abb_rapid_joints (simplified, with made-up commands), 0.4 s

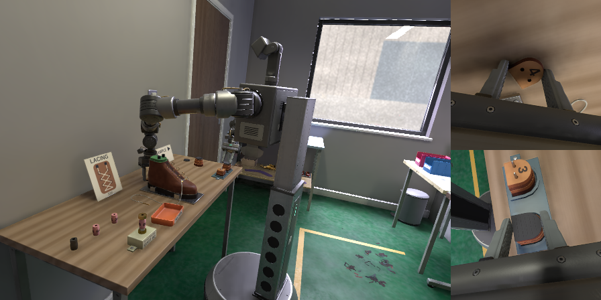R joints 80 44 -122 128 -26 -11 -125, 320 -123 69, -12 60 -79, 98 19 0, 42. L joints 82 32 -114 80 -61 -1 -59, 554 300 13, 0 0 -100, -31 -95 0, 51. Torso joints 804. Base. Camera -400 1191 544, 47 -84 -26, -86 -51 9
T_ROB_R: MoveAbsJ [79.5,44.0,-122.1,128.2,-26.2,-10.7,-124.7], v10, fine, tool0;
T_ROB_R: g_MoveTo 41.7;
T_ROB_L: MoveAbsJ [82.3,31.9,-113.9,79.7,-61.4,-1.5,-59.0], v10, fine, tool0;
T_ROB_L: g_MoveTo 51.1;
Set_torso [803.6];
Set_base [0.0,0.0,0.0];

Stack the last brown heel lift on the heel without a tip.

T_ROB_R: MoveAbsJ [80.1,44.2,-121.9,128.7,-26.6,-10.6,-124.1], v20, fine, tool0;
T_ROB_R: g_MoveTo 32.2;
T_ROB_L: MoveAbsJ [82.3,31.9,-113.9,79.7,-61.4,-1.5,-59.1], v10, fine, tool0;
T_ROB_L: g_MoveTo 47.2;
